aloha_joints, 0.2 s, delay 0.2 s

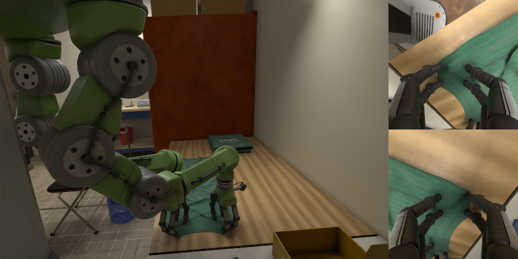R joints 10 -33 62 64 146 112 -108, 409 -240 18, 3 5 -100, -47 -88 -6, 42, tips 19 -30 147, 18 29 147, -18 29 146, -18 -29 147. L joints -57 -17 45 70 37 -118 -74, 294 -109 18, 6 1 -100, 98 17 6, 42, tips 18 29 147, 18 -28 146, -18 -29 146, -18 29 147. Torso joints 772. Base. Camera -153 -552 533, 77 59 -25, 60 -80 -5
[-0.995, -0.303, 0.782, 1.221, 0.645, -2.062, -1.286, 0.33, 0.018, 0.029, 0.147, 0.018, -0.028, 0.146, -0.018, -0.029, 0.146, -0.018, 0.029, 0.147, 0.166, -0.585, 1.086, 1.124, 2.551, 1.963, -1.884, 0.34, 0.019, -0.030, 0.147, 0.018, 0.029, 0.147, -0.018, 0.029, 0.146, -0.018, -0.029, 0.147, 0.772, 0.000, 0.000, 0.000]

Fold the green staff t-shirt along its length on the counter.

[-0.991, -0.297, 0.774, 1.216, 0.636, -2.052, -1.296, 0.02, 0.018, 0.009, 0.141, 0.018, -0.001, 0.137, -0.018, -0.001, 0.137, -0.018, 0.000, 0.137, 0.158, -0.578, 1.076, 1.122, 2.557, 1.952, -1.869, 0.00, 0.019, -0.007, 0.140, 0.018, -0.001, 0.136, -0.018, 0.000, 0.136, -0.018, 0.001, 0.136, 0.771, 0.000, 0.000, 0.000]
